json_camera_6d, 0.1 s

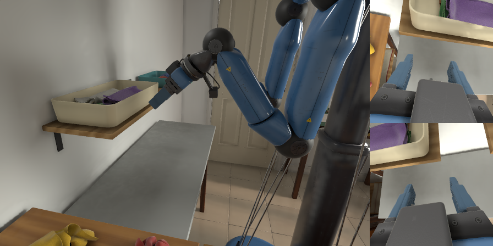R 13 -202 977, -74 62 25, 12 -25 96, 69. L -71 -72 627, -68 52 51, 32 -42 85, 69. Base. Camera 577, 2 -94 -35
{"right": {"position": [0.013, -0.202, 0.977], "rotation": [-0.657, -0.745, -0.113, 0.120, -0.251, 0.961], "gripper": 0.069}, "left": {"position": [-0.071, -0.072, 0.627], "rotation": [-0.661, -0.741, -0.116, 0.320, -0.419, 0.850], "gripper": 0.069}, "base": [0.000, 0.000, 0.000]}

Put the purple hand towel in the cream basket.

{"right": {"position": [0.013, -0.202, 0.978], "rotation": [-0.658, -0.745, -0.113, 0.120, -0.251, 0.960], "gripper": 0.069}, "left": {"position": [-0.072, -0.071, 0.627], "rotation": [-0.663, -0.740, -0.116, 0.321, -0.420, 0.849], "gripper": 0.069}, "base": [0.000, 0.000, 0.000]}
